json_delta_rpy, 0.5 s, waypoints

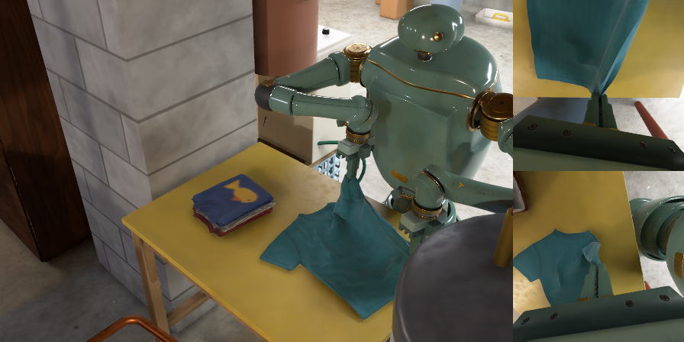R 324 -58 147, 8 -2 -100, -100 4 -8, 3. L 429 249 118, 7 -2 -100, -98 20 -7, 4. Base. Camera 1382 776 1098, -52 -63 -58, -75 66 -3

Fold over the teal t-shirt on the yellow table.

{"right": {"position": {"x": 3.5, "y": 7.5, "z": 0.0}, "rotation": {"roll": 0.4, "pitch": 2.4, "yaw": 0.7}, "grip": 0.00}, "left": {"position": {"x": -19.1, "y": 10.9, "z": -26.5}, "rotation": {"roll": 0.3, "pitch": 2.3, "yaw": 0.5}, "grip": 0.00}}
